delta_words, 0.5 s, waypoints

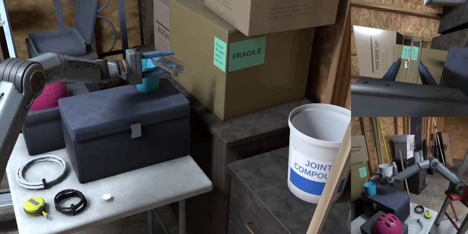R -25 707 1588, 94 0 34, 0 100 1, 58. Camera 1854, 0 51 86, 100 1 0

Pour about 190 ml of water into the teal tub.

R up 3 tipnear 1 tipright 1 close 6
